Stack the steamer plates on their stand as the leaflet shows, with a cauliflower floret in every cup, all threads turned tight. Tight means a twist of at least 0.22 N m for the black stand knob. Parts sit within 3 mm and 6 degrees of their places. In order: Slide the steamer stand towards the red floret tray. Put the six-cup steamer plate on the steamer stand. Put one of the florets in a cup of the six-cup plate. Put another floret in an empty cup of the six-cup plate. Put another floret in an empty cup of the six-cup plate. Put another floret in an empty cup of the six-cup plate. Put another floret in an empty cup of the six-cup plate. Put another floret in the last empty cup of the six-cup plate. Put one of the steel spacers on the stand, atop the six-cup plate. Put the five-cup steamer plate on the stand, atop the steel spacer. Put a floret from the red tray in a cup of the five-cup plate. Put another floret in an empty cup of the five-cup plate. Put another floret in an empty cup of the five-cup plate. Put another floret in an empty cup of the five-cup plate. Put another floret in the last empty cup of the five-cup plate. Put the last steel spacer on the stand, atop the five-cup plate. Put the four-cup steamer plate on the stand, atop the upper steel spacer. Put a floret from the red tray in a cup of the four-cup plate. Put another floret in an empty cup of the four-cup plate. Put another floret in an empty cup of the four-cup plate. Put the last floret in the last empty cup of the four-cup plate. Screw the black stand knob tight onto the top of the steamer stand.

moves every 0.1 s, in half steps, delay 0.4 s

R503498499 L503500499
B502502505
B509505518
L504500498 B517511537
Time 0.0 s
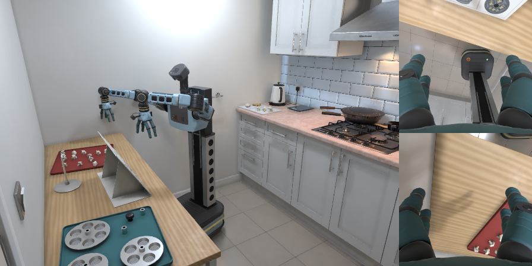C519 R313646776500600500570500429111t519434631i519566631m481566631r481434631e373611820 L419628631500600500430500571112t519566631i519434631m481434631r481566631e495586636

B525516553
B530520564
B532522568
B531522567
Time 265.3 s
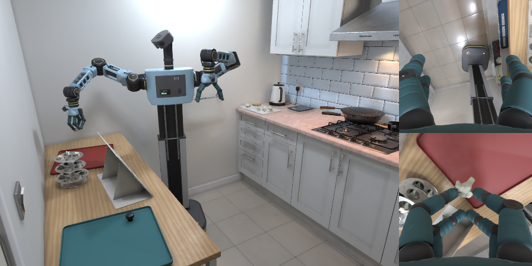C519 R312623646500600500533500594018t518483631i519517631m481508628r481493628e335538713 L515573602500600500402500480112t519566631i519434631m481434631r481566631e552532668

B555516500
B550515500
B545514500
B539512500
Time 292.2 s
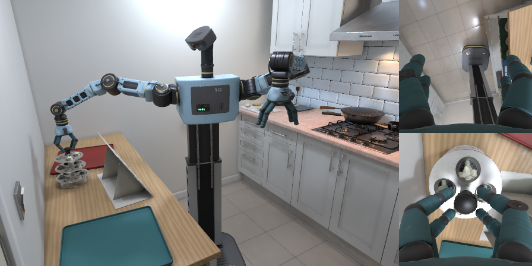C519 R318634592500600500572500570032t519476631i519524631m481524631r481476631e389551600 L572574493500600500402500481112t519566631i519434631m481434631r481566631e610532559

R501498503499344502500
R502498504499344502500
R502498504500346500500
R503498502500346500500
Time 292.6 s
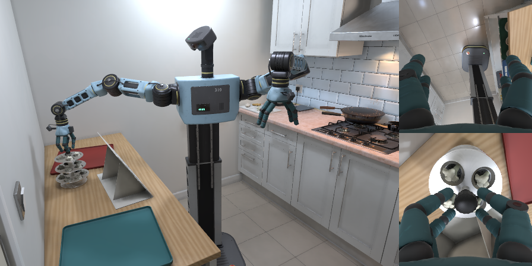C519 R318634593500600500497500600032t519476631i519524631m481524631r481476631e389553603 L573574493500600500402500481112t519566631i519434631m481434631r481566631e610532559

R503500502500352500500t500507500i500492500m500493500r500507500
R502500501500376500500t500512500i500488500m500488500r500512500
R501498503500406500500t500509500i500491500m500491500r500509500
R501498503500442500500t500504499i500493498m500493498r500507498
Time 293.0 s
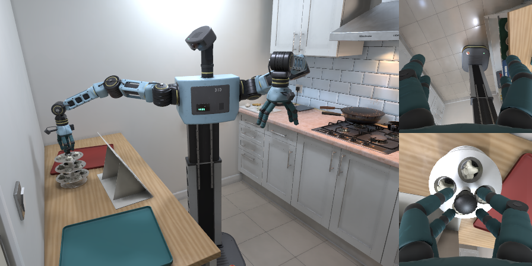C519 R318634593500600500424500565032t519476631i519524631m481524631r481476631e390555606 L573574493500600500402500481112t519566631i519434631m481434631r481566631e610532559

Rt500505497i500488495m500488495r500512495
Rt500508496i500484493m500485493r500516493
Rt500506498i500489496m500490496r500511496
Ri500491496
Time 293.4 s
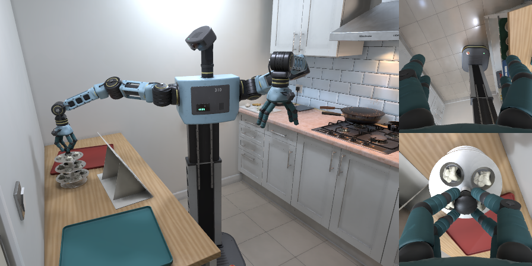C519 R318634593500600500400500506014t519485631i519516631m481516631r481484631e390557607 L572574493500600500402500481112t519566631i519434631m481434631r481566631e610532559

hold
hold
hold
R504496501
hold
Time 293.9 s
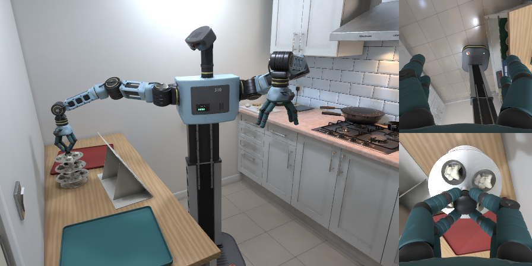C519 R318634593500600500400500497009t519487630i519513630m481513630r481486630e390557607 L572574493500600500402500481112t519566631i519434631m481434631r481566631e610532559

hold
Rt499505498i500490496m500490496r500511495
R504494501t499506497i500488495m500488495r500513494
Rt499507497i500486494m500486494r500515493
Rt500508496i500485493m500485493r500516493
hold
R504494501500502500500
R504494501500504500500t499507497
R504494501500516500500
R504494501500534500500
